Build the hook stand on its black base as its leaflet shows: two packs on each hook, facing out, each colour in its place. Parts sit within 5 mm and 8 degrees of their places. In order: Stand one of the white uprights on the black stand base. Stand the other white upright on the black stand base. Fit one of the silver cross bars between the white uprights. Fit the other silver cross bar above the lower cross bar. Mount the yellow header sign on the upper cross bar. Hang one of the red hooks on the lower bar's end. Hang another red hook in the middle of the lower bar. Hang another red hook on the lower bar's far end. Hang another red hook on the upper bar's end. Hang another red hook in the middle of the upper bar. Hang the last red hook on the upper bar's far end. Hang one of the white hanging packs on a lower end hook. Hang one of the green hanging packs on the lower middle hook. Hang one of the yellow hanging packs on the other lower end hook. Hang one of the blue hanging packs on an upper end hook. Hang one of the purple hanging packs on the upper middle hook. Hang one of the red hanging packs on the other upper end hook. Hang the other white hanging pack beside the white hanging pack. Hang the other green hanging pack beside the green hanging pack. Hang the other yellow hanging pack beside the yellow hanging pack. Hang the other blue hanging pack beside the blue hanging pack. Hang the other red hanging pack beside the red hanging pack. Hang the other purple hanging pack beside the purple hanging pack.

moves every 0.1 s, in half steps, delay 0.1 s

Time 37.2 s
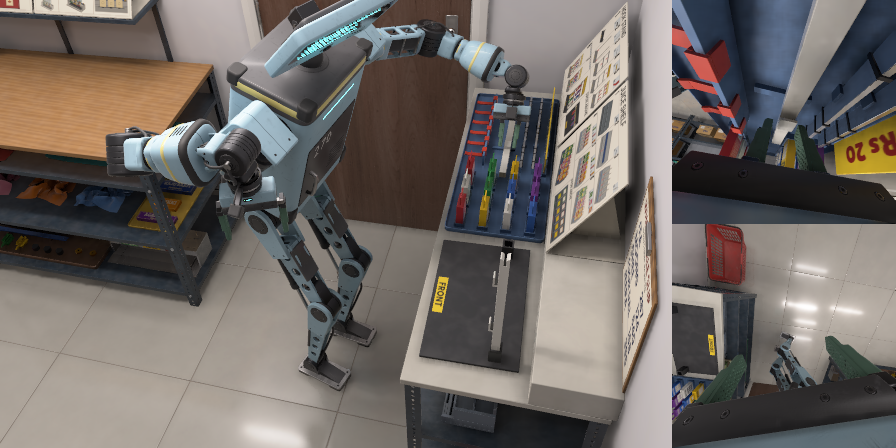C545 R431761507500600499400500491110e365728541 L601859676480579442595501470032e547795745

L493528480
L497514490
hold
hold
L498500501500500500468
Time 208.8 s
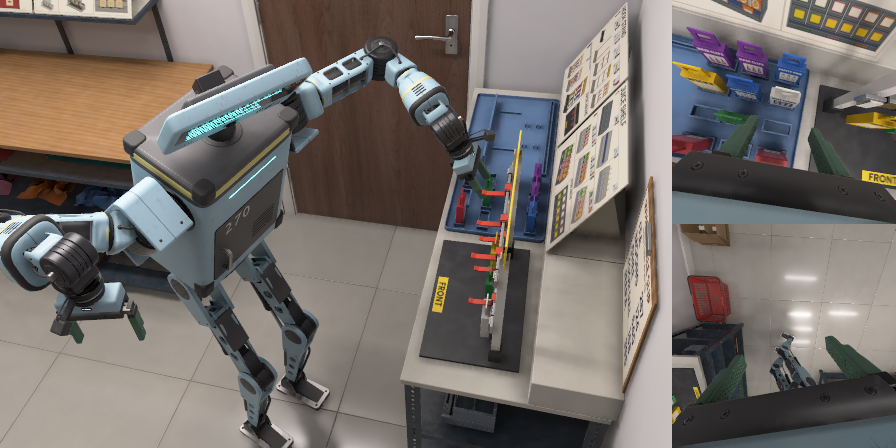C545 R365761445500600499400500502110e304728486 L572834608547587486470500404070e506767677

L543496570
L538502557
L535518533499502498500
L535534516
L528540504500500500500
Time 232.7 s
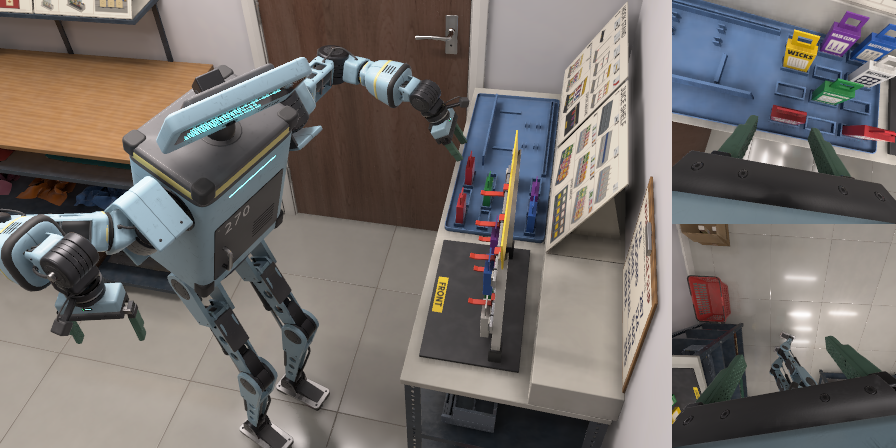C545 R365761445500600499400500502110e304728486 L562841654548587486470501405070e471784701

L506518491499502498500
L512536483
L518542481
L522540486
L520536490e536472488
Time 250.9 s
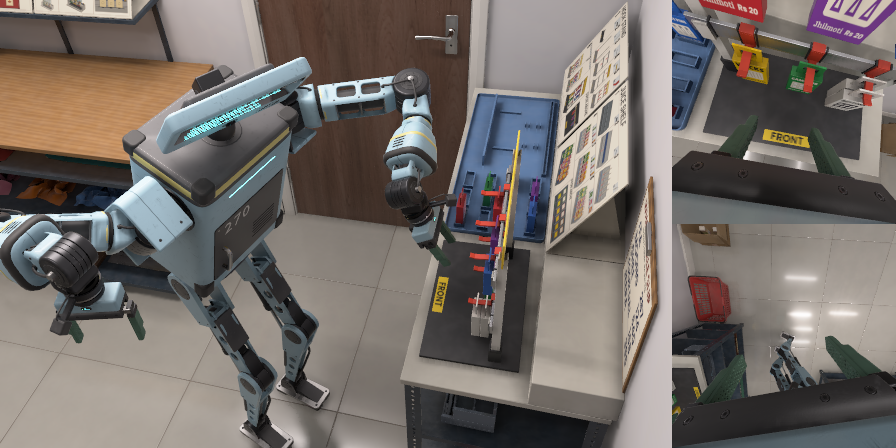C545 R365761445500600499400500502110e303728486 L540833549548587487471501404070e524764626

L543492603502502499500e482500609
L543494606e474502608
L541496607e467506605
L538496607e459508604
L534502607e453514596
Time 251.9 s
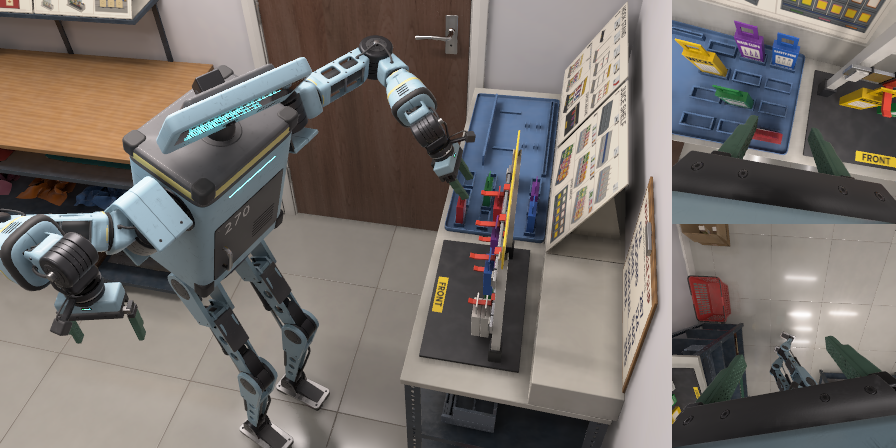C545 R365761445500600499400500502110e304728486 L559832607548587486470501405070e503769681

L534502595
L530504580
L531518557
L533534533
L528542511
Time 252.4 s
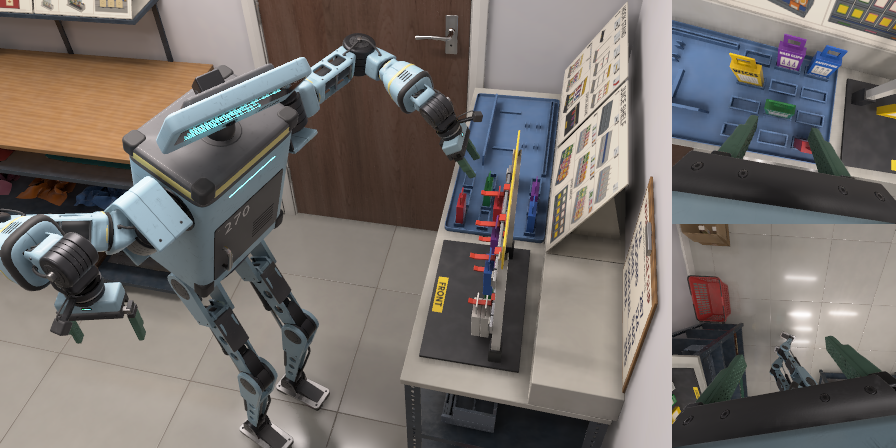C545 R365761445500600499400500502110e304728486 L568835628548587485470500405070e491772691

L523534500
L510520497
L503506498500500500500
hold
hold
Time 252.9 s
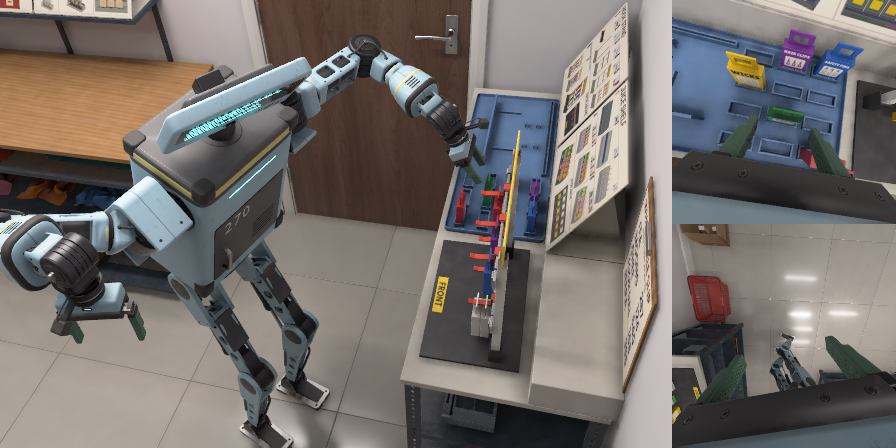C545 R365761445500600499400500502110e304728486 L571841628548587486470501405070e494771689

L508518497
L514536492
L520544490
L520540490
L518534491
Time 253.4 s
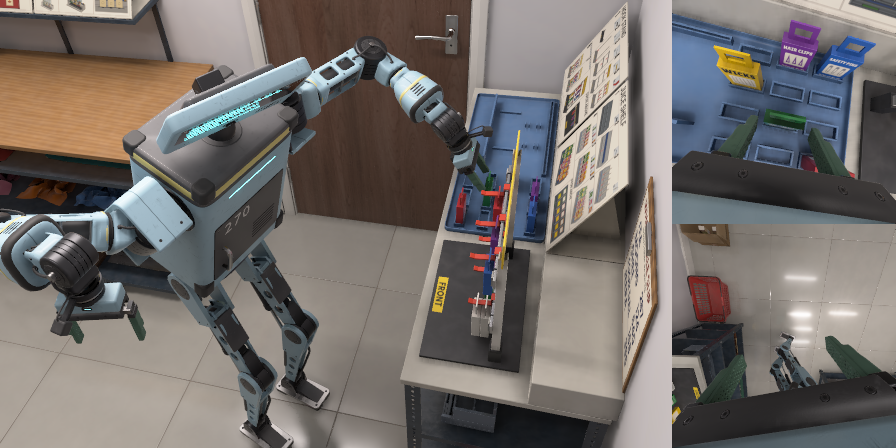C545 R365761445500600499400500502110e304728486 L575848627547587486470501405070e498772686

L514528495
L509516498
hold
hold
L497500500498500501496
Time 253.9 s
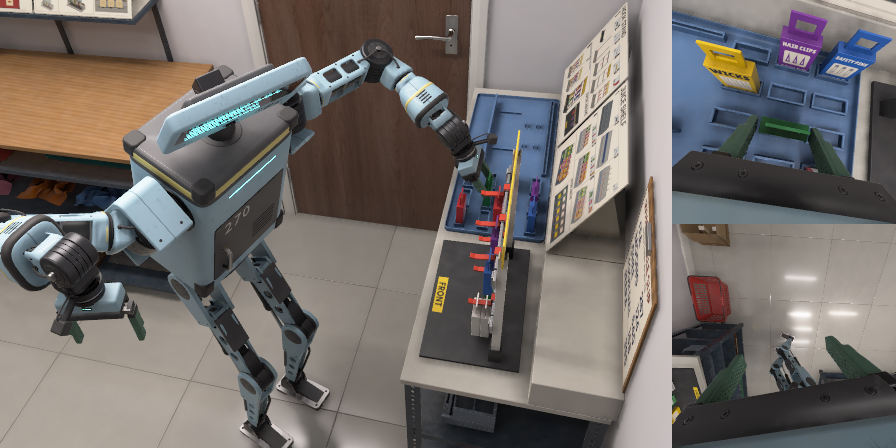C545 R365761445500600499400500502110e304728486 L577853626548587486470501405070e502772682

hold
L500500500500500500496
L500500500500500500496
L500500500500500500496
L500500500500500500496
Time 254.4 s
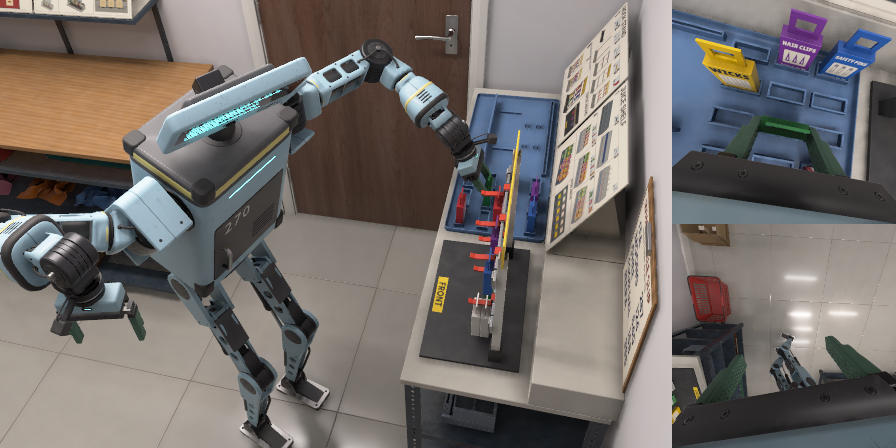C545 R365761445500600499400500502110e304728486 L577853626547587485470500405060e501772682

L500500500500500500496
hold
L500500500500500500496
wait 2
L500472500
L501442502500500500506
L500416500
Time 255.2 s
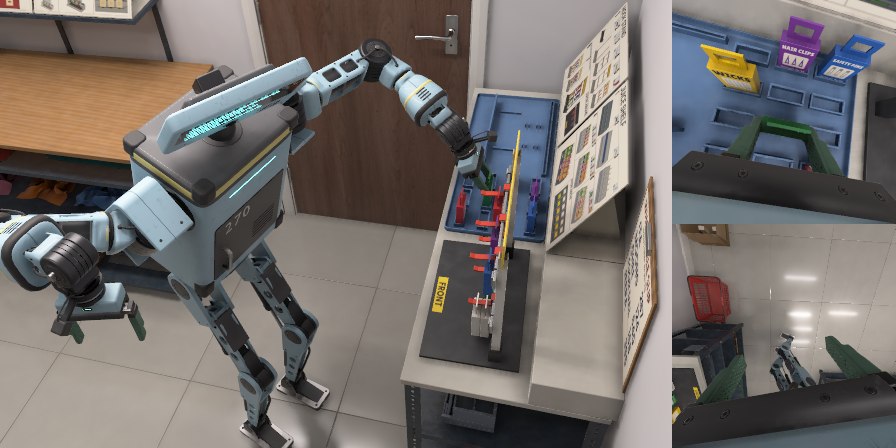C545 R365761445500600499400500502110e304728486 L577849626547587485470500405058e501772683

L498402501
L498402497
L496414491
L490442480
L483468465
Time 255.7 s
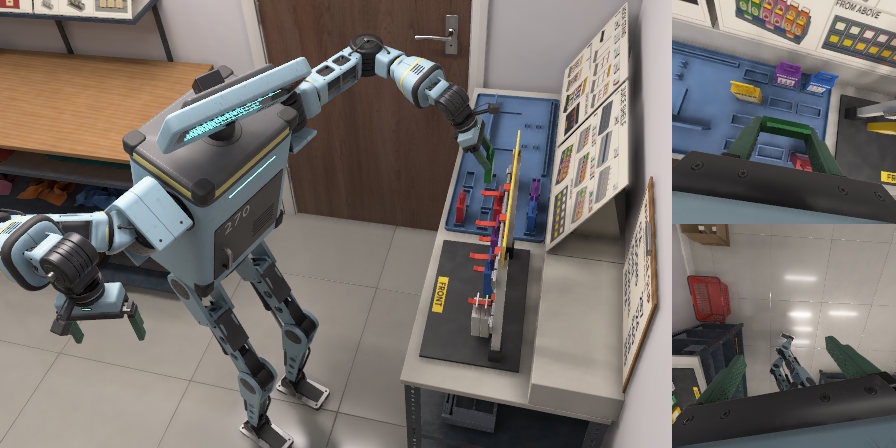C545 R365761445500600499400500502110e304728486 L576825624548587485470500405058e497770687

L475496441
L465512421e533490470
L458520409e537484462
L457518404
L455522404500500500500
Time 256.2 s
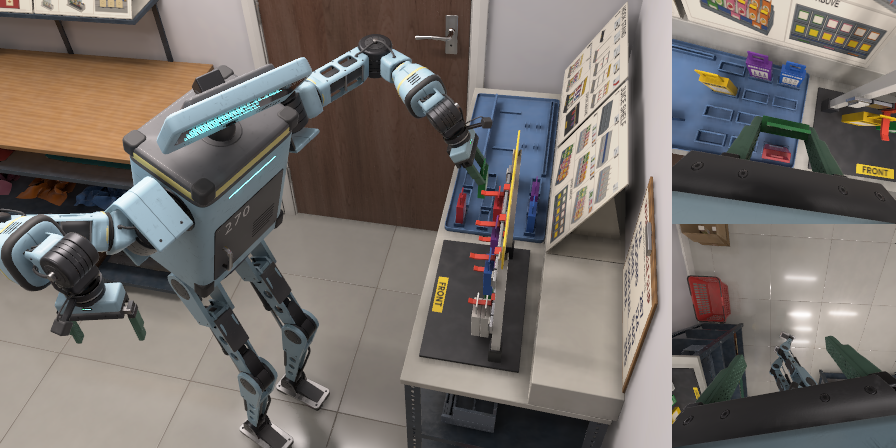C545 R365762445500600499400500502110e304728486 L568826606547587485470500405058e503767681

L455522404
L456522403e546488425
L455522401500500500500e546488415
L455520404e540492414
L455522404e537496409
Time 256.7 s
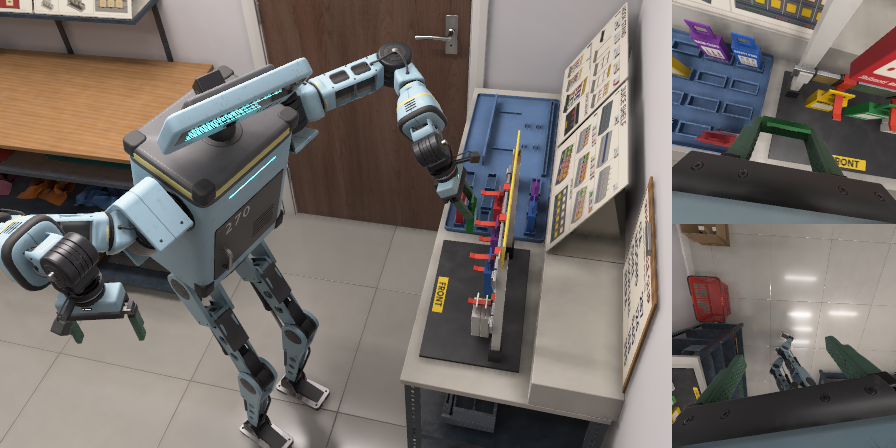C545 R365762445500600499400500502110e304728486 L557832580548587486471501404058e515764662

L455520404
L455522404500498500500
L455520404
L457520410e512508403
L465518424e504506416
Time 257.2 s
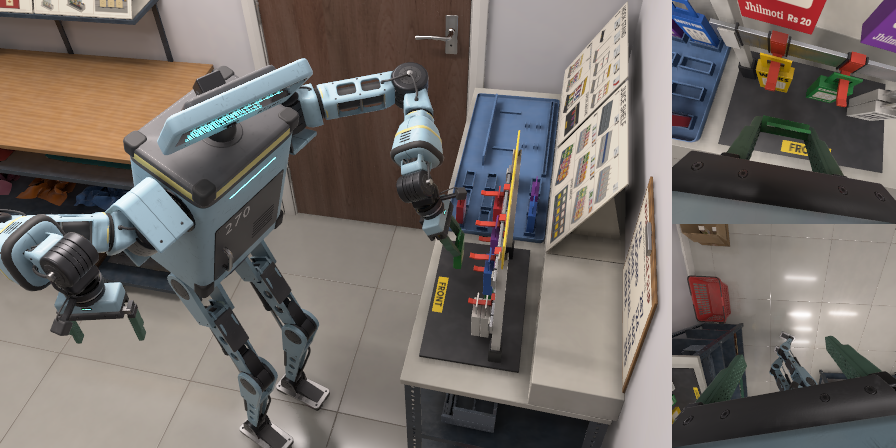C545 R365761445500600499400500502110e304728486 L546837556548587487472501404058e523765636

L480514437
L507514447
L529516453
L538512464
L533506477
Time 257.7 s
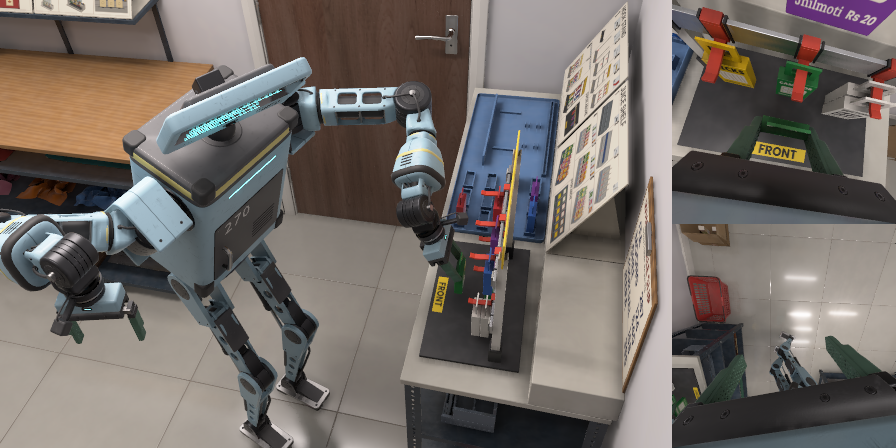C545 R365761445500600499400500502110e304728486 L546842538548587487472502404058e524768618

L520502490
hold
hold
L515502496
L530504493e500498490
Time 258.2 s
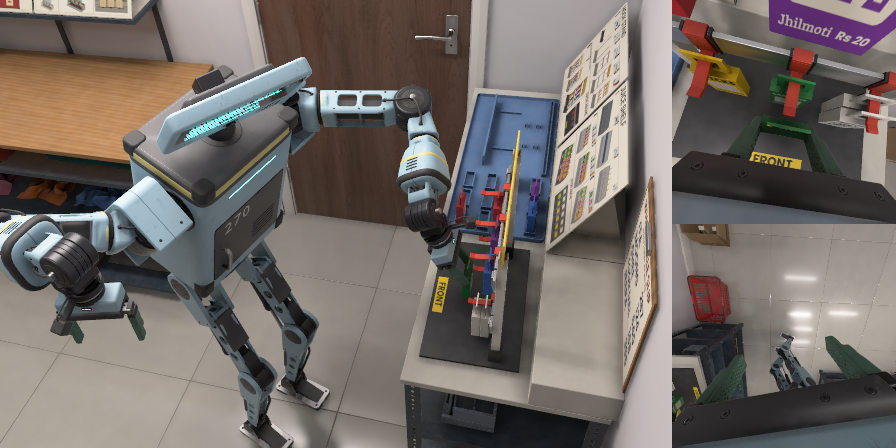C545 R365761445500600499400500502110e304728486 L550842536548586487471501404058e524769616

L531504491e499498488
L527502492
L520502493
L514506495
L509506496
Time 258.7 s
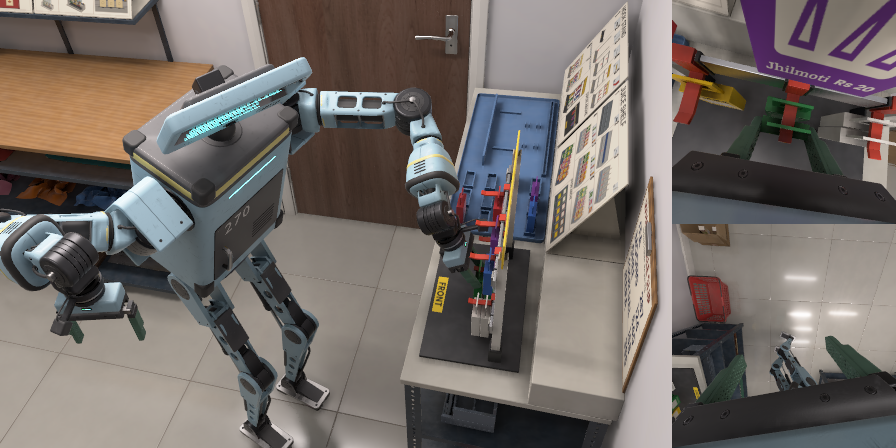C545 R365761445500600499400500502110e304728486 L557843534548586487472501404058e523770613

L504508499
hold
hold
L500500500
hold
L500502500500498500512
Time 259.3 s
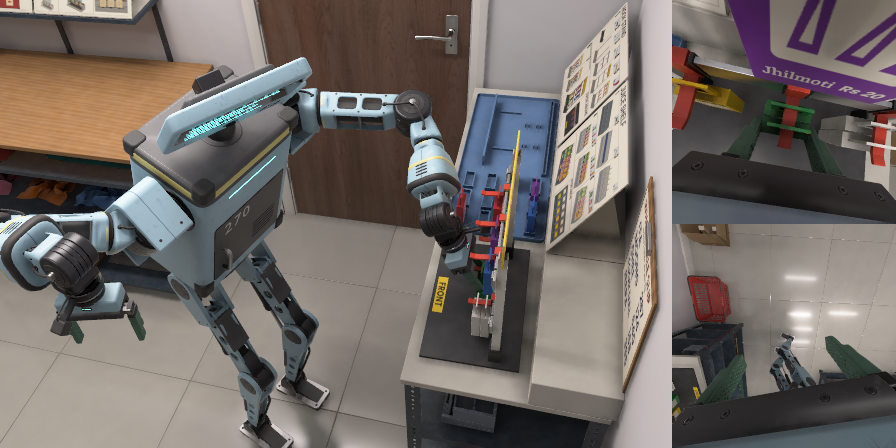C545 R365761445500600499400500502110e304728486 L558844534549586487471501404058e523771613

hold
hold
hold
hold
hold
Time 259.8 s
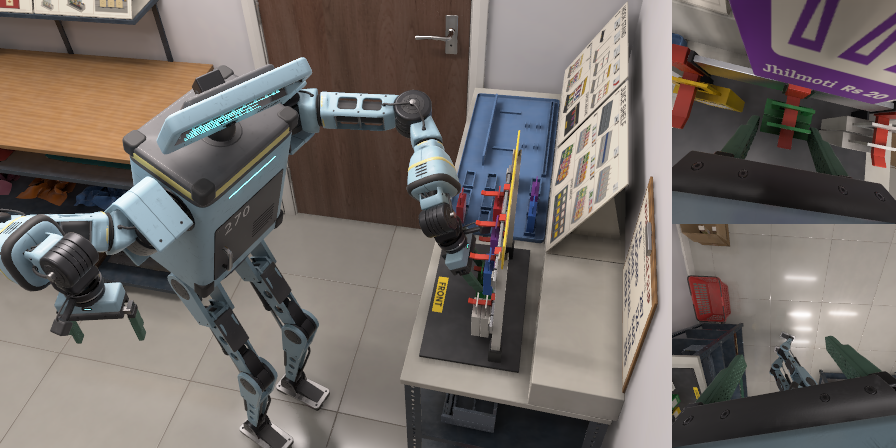C545 R365761445500600499400500502110e304728486 L558845534549586487472501404070e523771612

hold
hold
L479482506
L457464513499502498500
L435460520e504472525
L419470526e501474522
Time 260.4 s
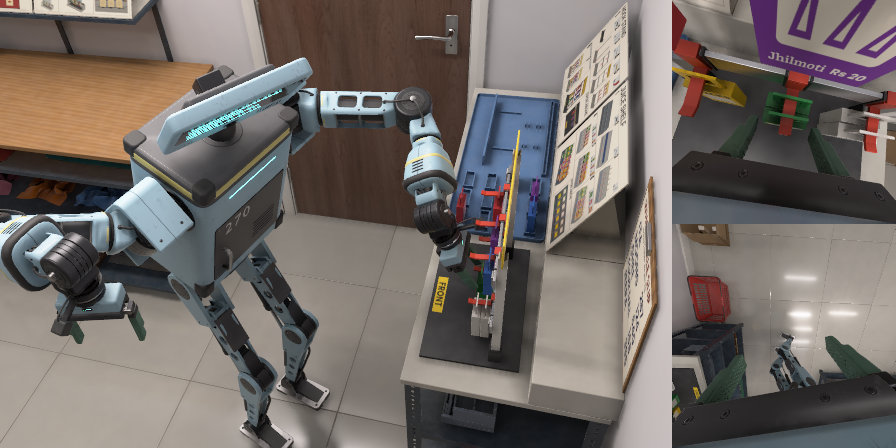C545 R365762445500600499400500502110e304728486 L555842534549586487472501404070e524769615

L420480530
L438488534
L469496546
L502496556
L531498574501500502500e498492577
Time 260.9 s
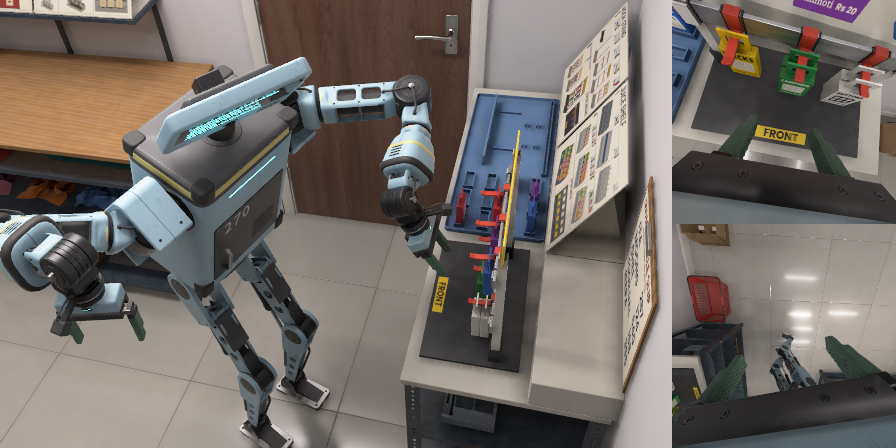C545 R365762445500600499400500502110e304728486 L536836544549586486471501404070e524765623

L548500589e493492593
L554498594e486498604
L555498596e479504601
L555498596e473504601
L557502598501500502500e469506591
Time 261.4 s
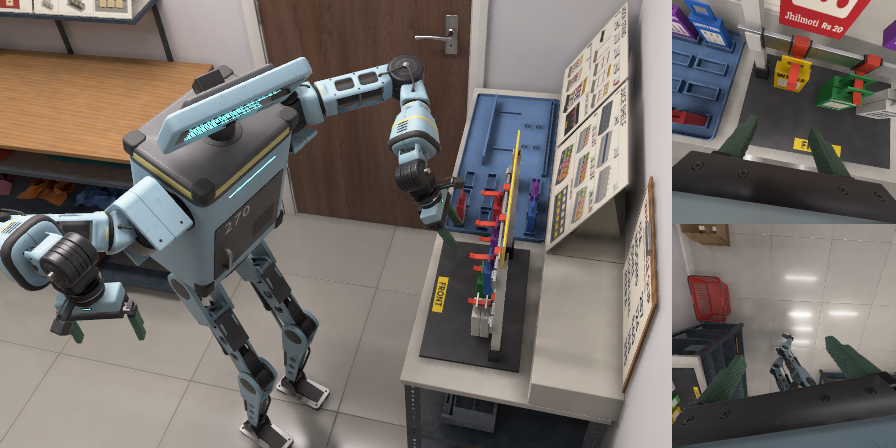C545 R365761445500600499400500502110e304728486 L547835567548586486471501404070e521764647

L557498595e464508588
L560496595e462506576
L558502596
L559498594
L557496595
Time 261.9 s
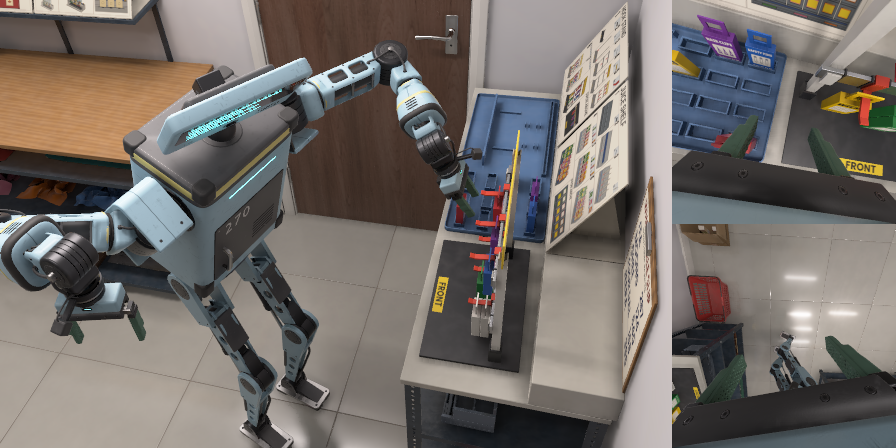C545 R365762445500600499400500502110e304728486 L562835593547587486471500404070e511767670

L553498596500502500500
L551496597
L552494598
L549494598
L549494598
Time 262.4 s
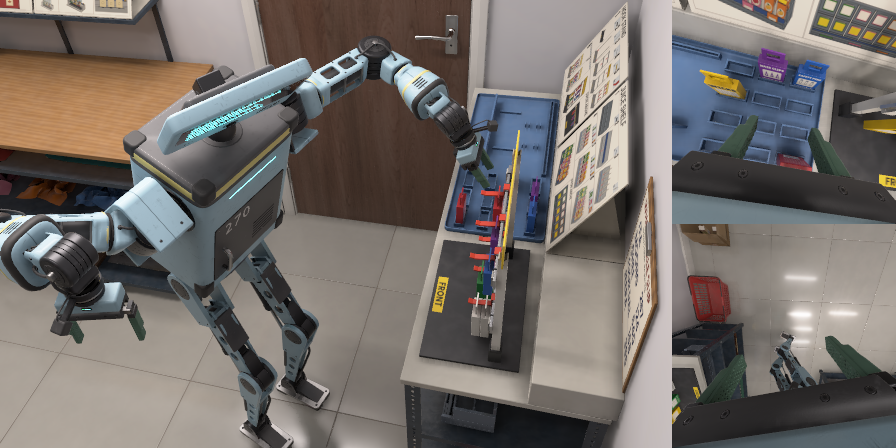C545 R365761445500600499400500502110e304728486 L576834619547587485470500405070e501770683

L546494591
L543500580
L539516558
L539532535
L532538513
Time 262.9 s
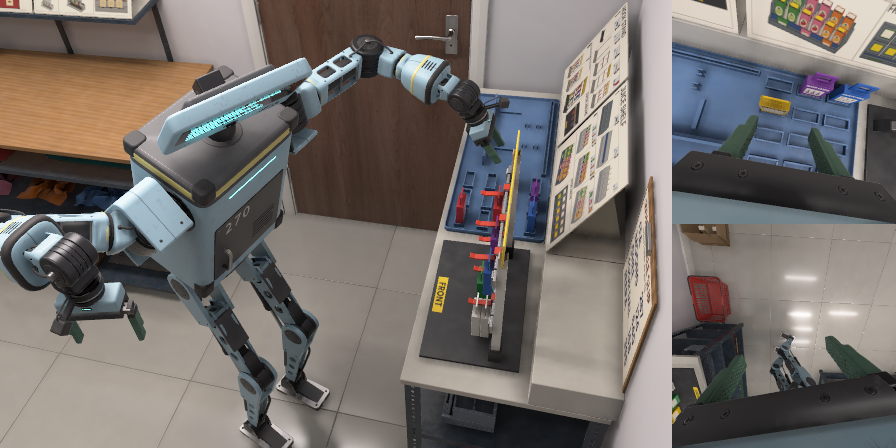C545 R365761445500600499400500502110e304728486 L588835641547587485470500405070e497771687

L523534500
L510520497
hold
L500500500
hold
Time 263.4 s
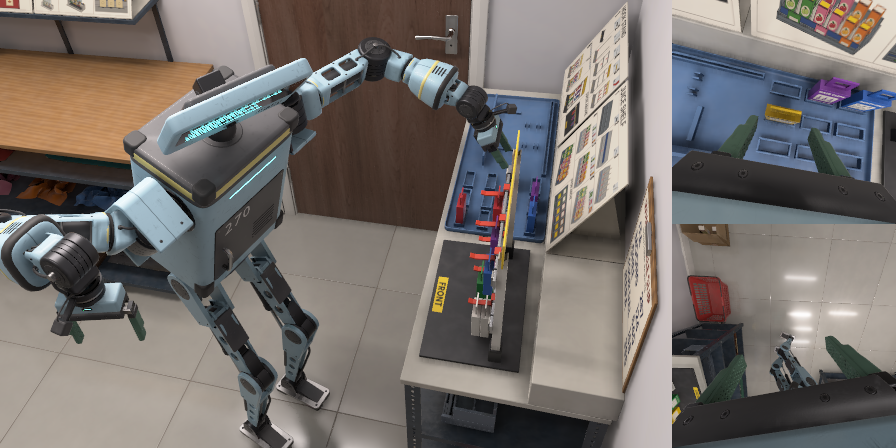C545 R365761445500600499400500502110e304728486 L593841643548587485470500405070e501771683

L502502499
L509518498500502500500
L518534497
L521540494
L521540491502500499500
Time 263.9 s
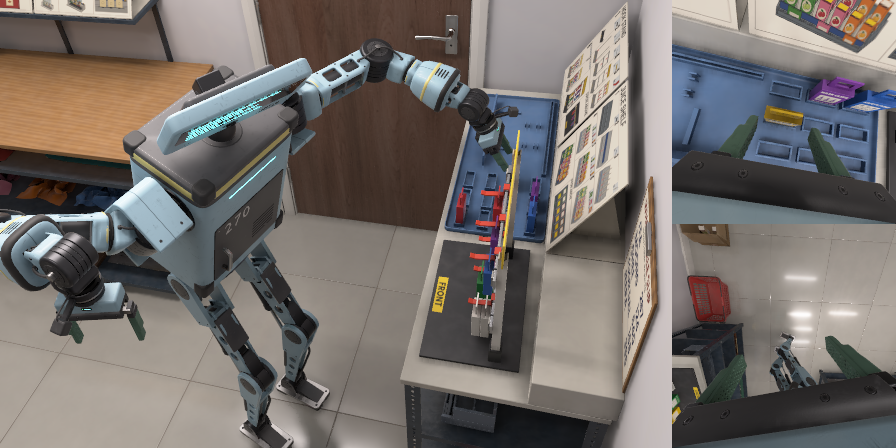C545 R365761445500600499400500502110e304728486 L595845643548587485469500405070e503772680

L518534494
L514526495500500500500
L509514498
hold
L500500500
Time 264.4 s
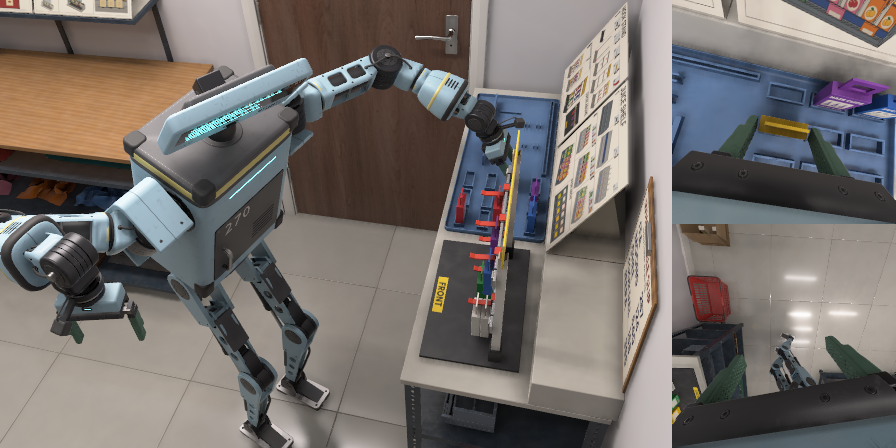C545 R365761445500600499400500502110e304728486 L599853641548587485469501405070e508774674

L499500498500500500496
hold
hold
L500500500500500500496
hold
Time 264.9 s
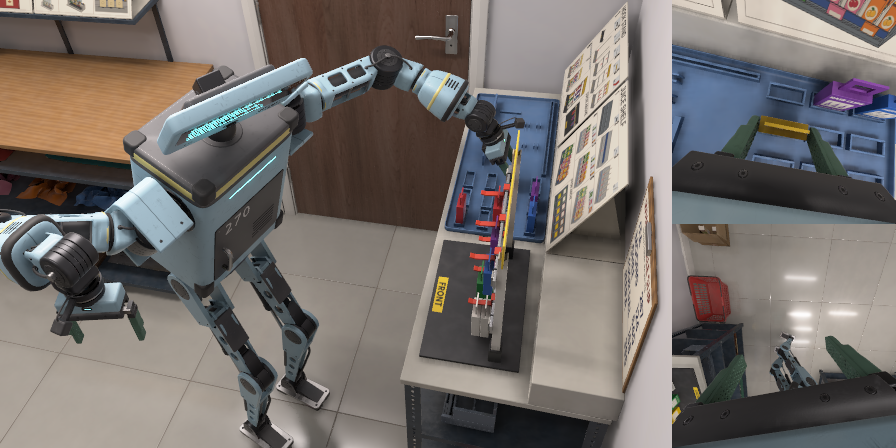C545 R365761445500600499400500502110e304728486 L599853641548587485469501405066e508774674

L500500500500500500496
hold
L500500500500500500496
hold
L500500500500500500496
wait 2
L501474502
L501444502
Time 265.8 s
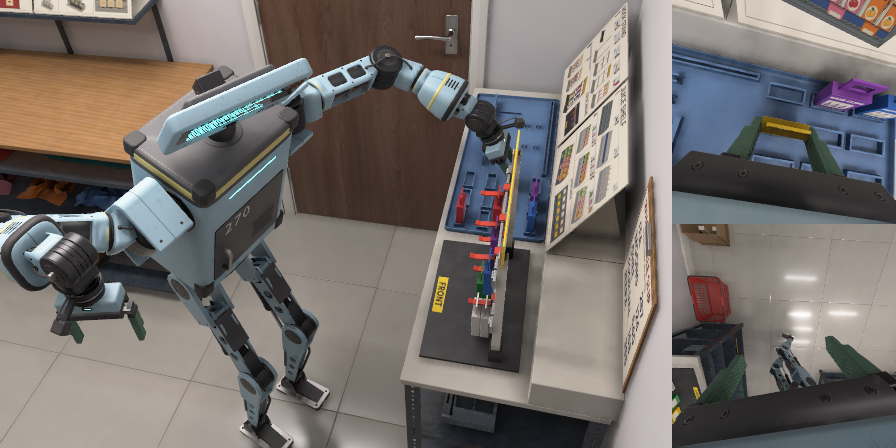C545 R365761445500600499400500502110e304728486 L599853641548587485469501405058e508774674

L498414501
L498402501
L499402498
L494412492
L487440482
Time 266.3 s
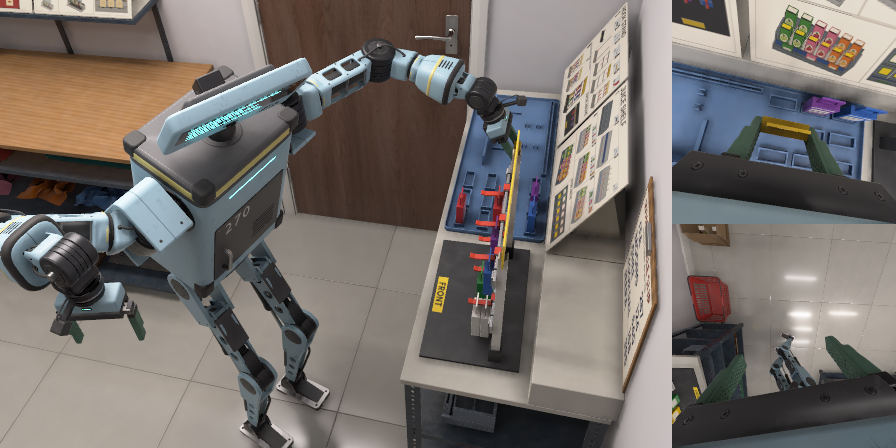C545 R365761445500600499400500502110e304728486 L599831641548587485469501405058e504770679

L477470470
L464496449
L451512432
L442520421
L440522418500498500500e508492494
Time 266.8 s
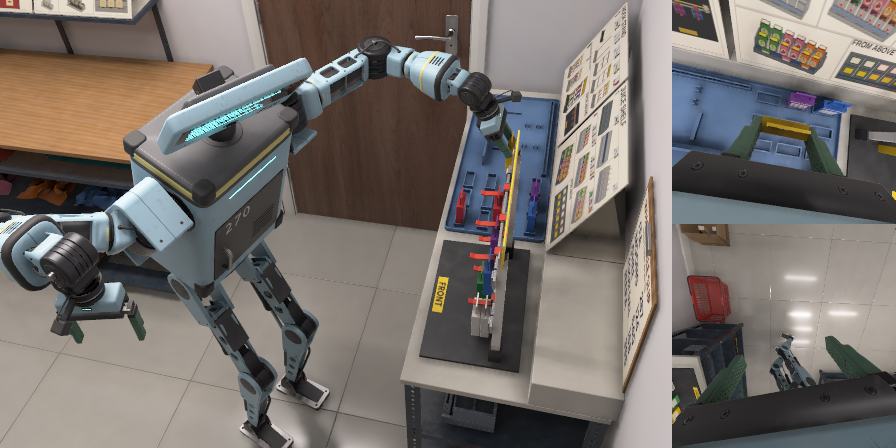C545 R365761445500600499400500502110e304728486 L591824630548587486469501405058e502769681

L439524416e510492487
L439520413
L437524414500500500500
L437522414
L437522414
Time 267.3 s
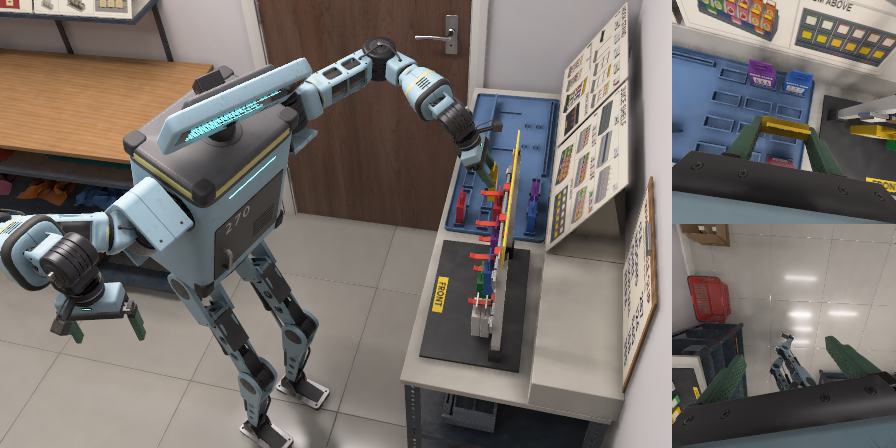C545 R365761445500600499400500502110e304728486 L575830607548587486470501404058e506768677

L439522413498500501500
L437522414e535496441
L437522414e536494432
L440520418500498500500
L442520421
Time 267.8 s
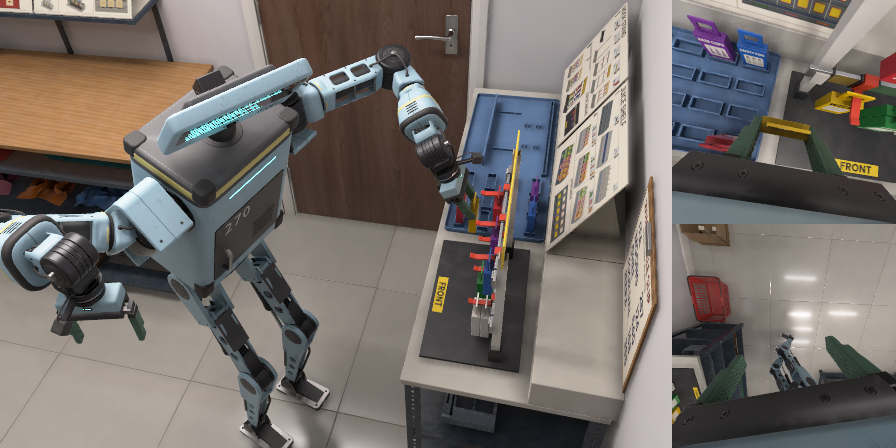C545 R365761445500600499400500502110e304728486 L559836584548587486471501404058e515768663

L454518432
L470516445
L499514453
L527512457e512500453
L537512467e508498461
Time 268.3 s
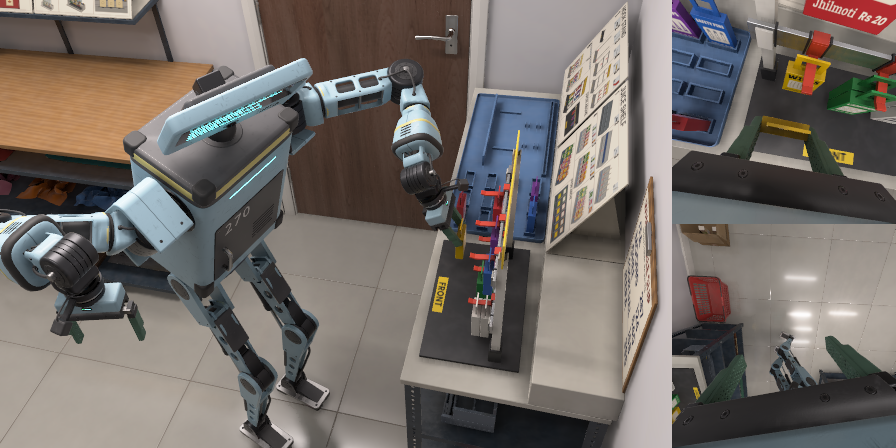C545 R365761445500600499400500502110e304728486 L550841567548587487472501404058e521770647

L533508477
L517504489
hold
hold
L516500495
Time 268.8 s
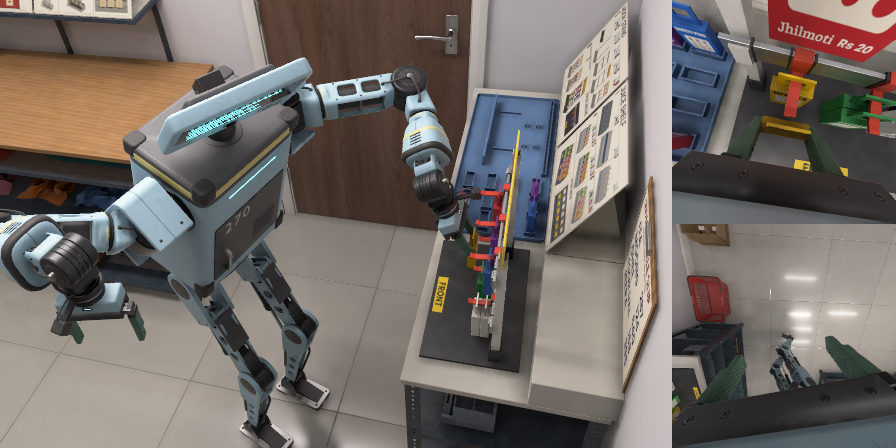C545 R365761445500600499400500502110e304728486 L556843561548587487472501404058e523770641

L531502491
L533504490498500501500
L527504492
L521502494
L515504496
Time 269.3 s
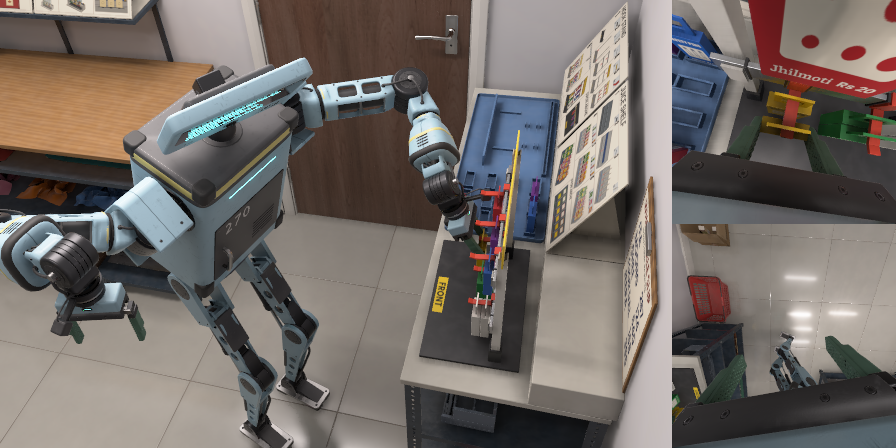C545 R365761445500600499400500502110e304728486 L563843560548587486472500404058e523771638

L508506497
L503510498
hold
hold
hold
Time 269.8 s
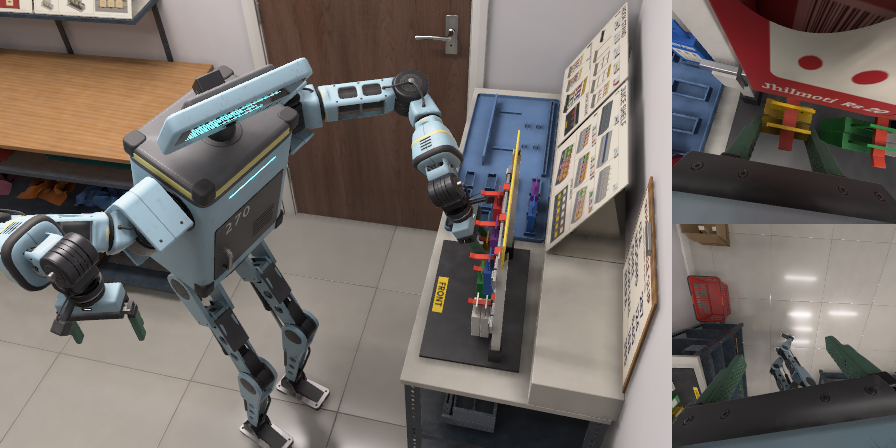C545 R365761445500600499400500502110e304728486 L565845559548587486472501404058e523772637

L500500500500498500512
hold
L500500500500500500500
hold
hold
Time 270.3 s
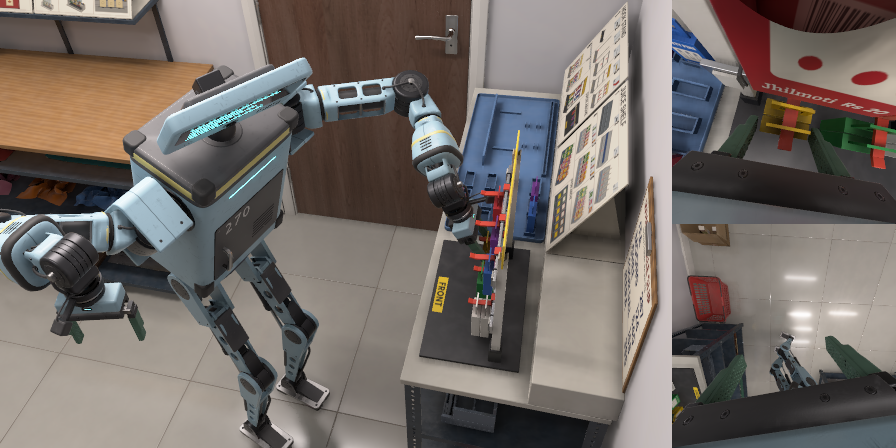C545 R365761445500600499400500502110e304728486 L565845559548587487472501404070e523772637

hold
L479482506
L455464514e497478522
L431462522502500499500e495476534
L418472527e494486532
L422480526e493492530
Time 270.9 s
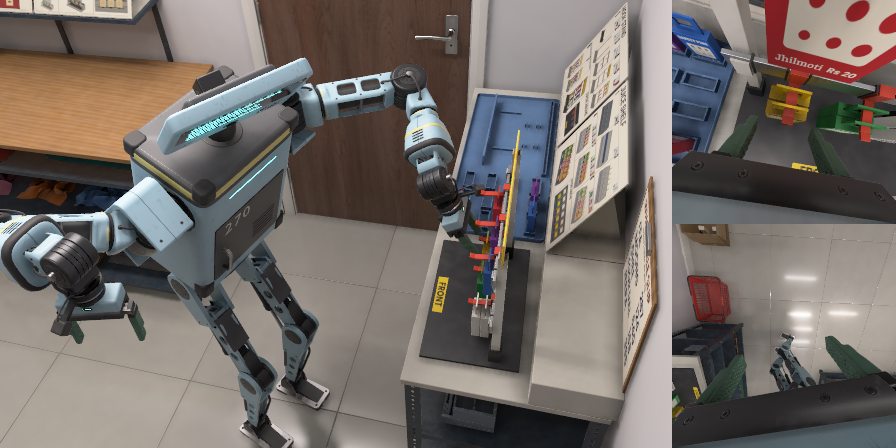C545 R365761445500600499400500502110e304728486 L558840561548587486472501404070e523769641

L440486523
L473494523
L505498526
L542494536500502500500
L571494547
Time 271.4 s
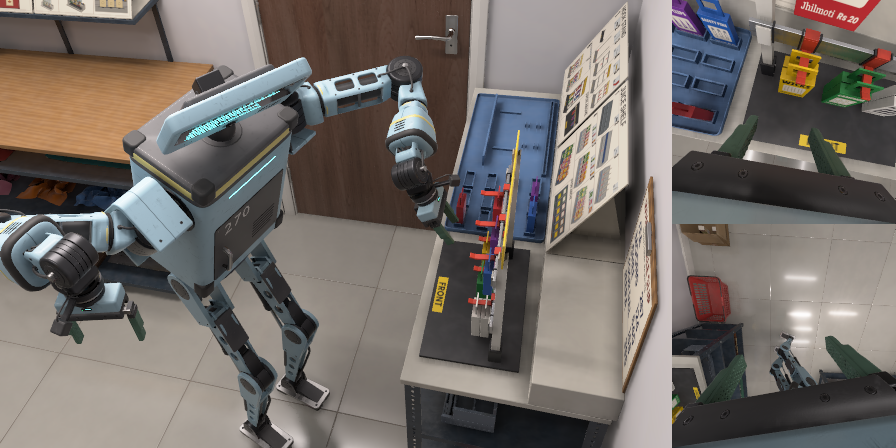C545 R365762445500600499400500502110e304728486 L544836568548587487472501404070e521768649

L586494557
L592494561e483494543
L593494560e485494534
L595494559500502500500e488498527
L593494560e490500520
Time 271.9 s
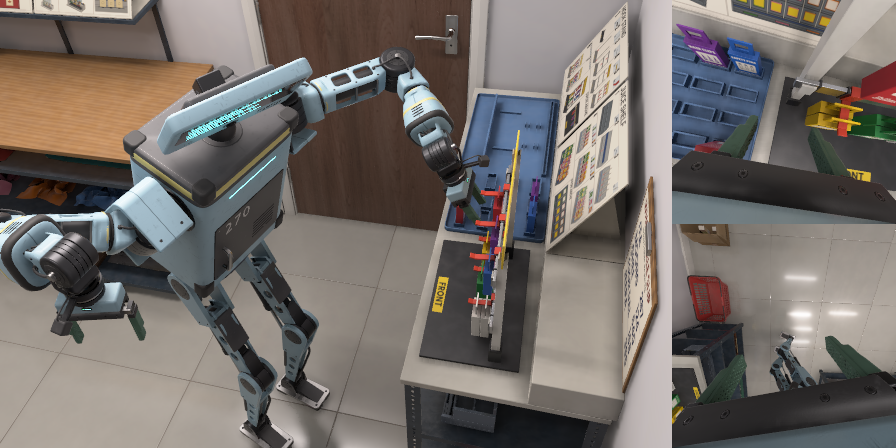C545 R365761445500600499400500502110e304728486 L566834583548587486471501404070e516767661

L590494559e494500512
L576494550
L562500538
L551516521
L543534507
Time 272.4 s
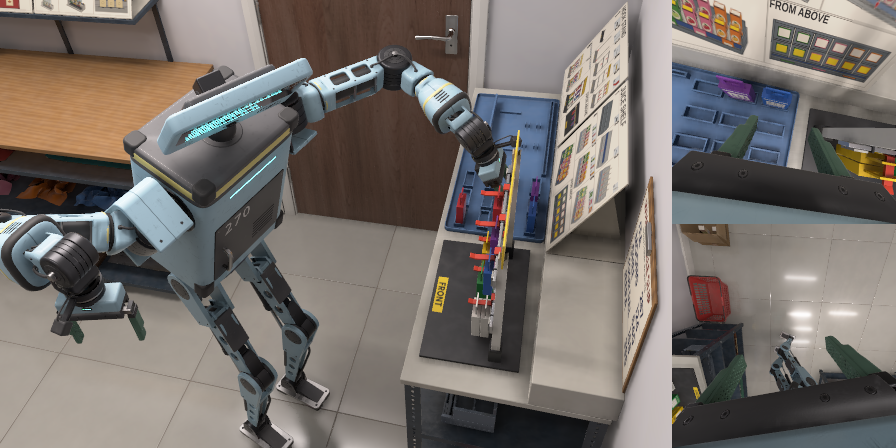C545 R365761445500600499400500502110e304728486 L588833597548587486470501405070e515768663

L533540500500500500500
L525534496
L512520496
hold
hold
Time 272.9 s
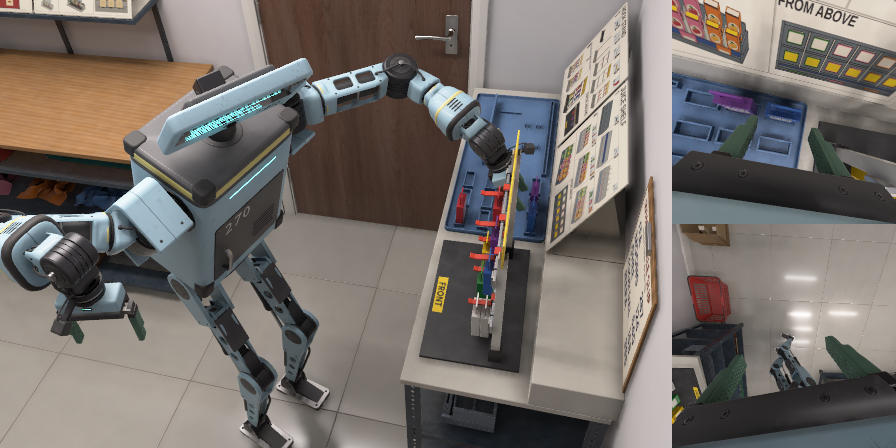C545 R365761445500600499400500502110e304728486 L596841598548587486470501405070e518771657

hold
L513516500500502500500
L523532497
L525542496
L522538493e512512466
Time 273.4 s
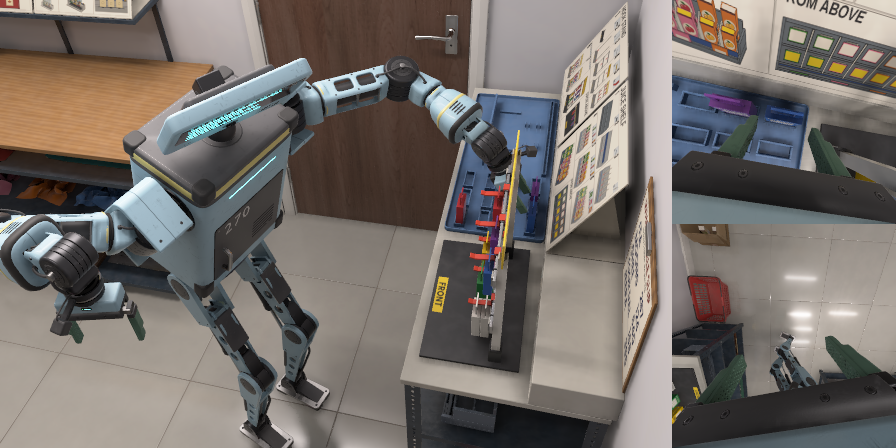C545 R365761445500600499400500502110e304728486 L599845598548587486469501405070e519772655

L518534494
L515526494
L507518500
hold
hold
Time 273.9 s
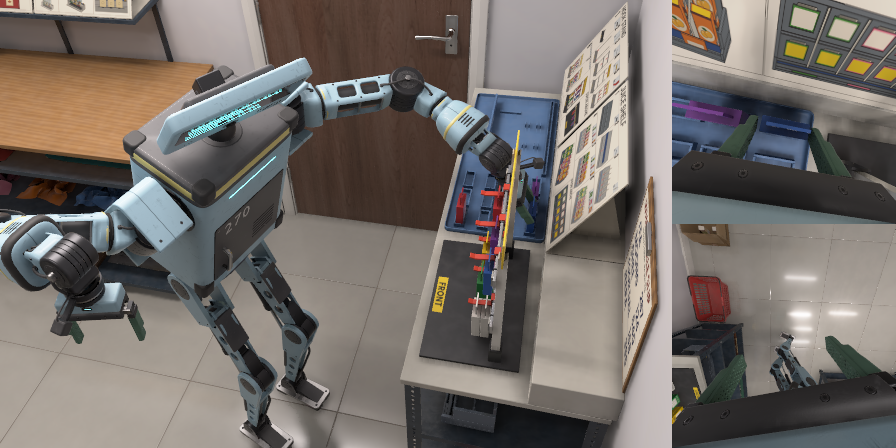C545 R365762445500600499400500502110e304728486 L603853597548587485469501405070e521776648

L500500500500500500496
hold
L499500498500500500496
L500500500
L500500500500500500496
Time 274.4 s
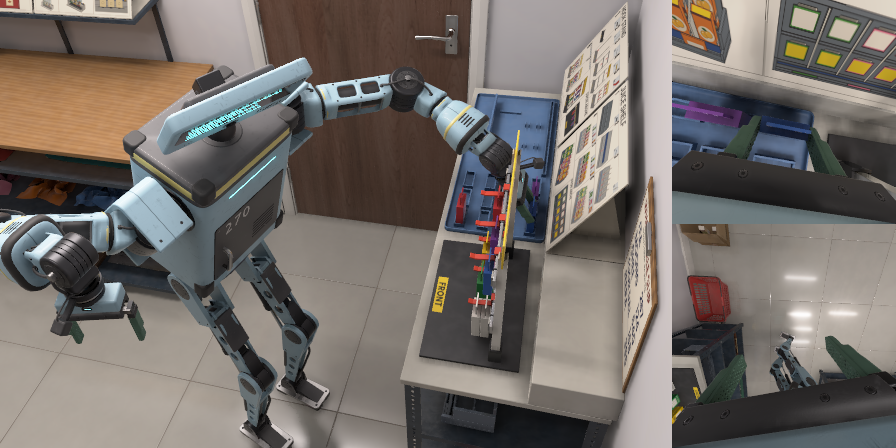C545 R365761445500600499400500502110e304728486 L603853597548587485469501405063e521776648

L500500500
L500500500500500500496
hold
L500500500500500500496
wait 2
L500472500
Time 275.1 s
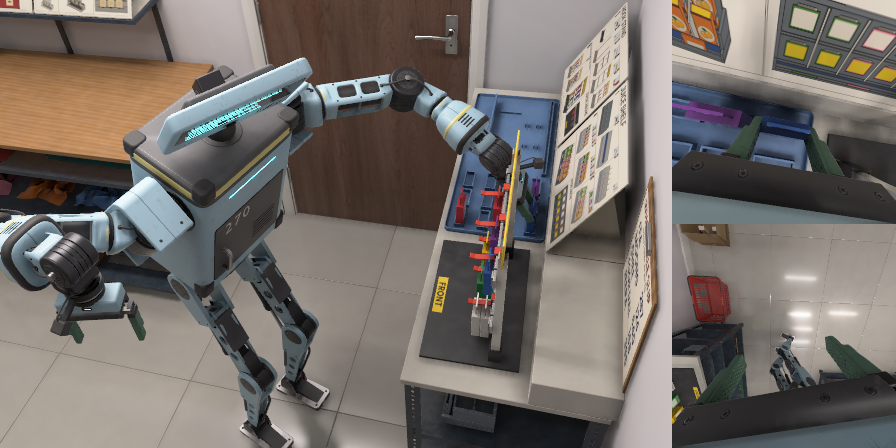C545 R365761445500600499400500502110e304728486 L603853597548587485469501405058e521776648

L500438500
L500408500
L498396501
L493396500e493458520
L483408498e491462522
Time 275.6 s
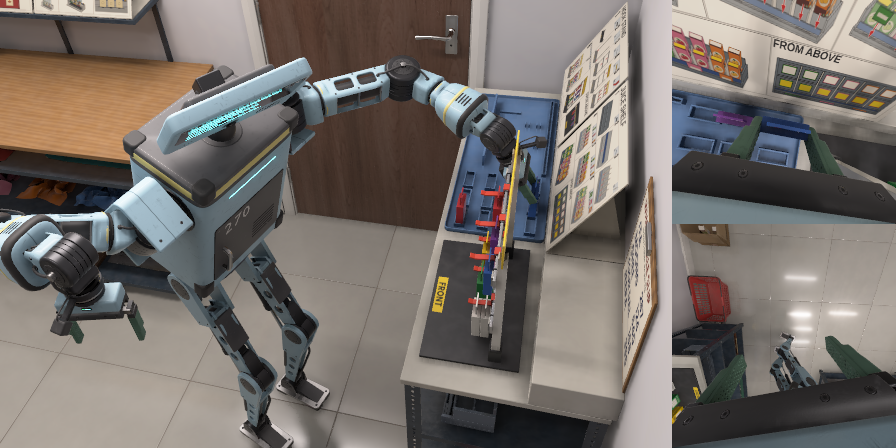C545 R365761445500600499400500502110e304728486 L603835597548586485469501405058e520770653

L465434494e489474526
L444462492
L422474484
L407482473500498500500
L400484458
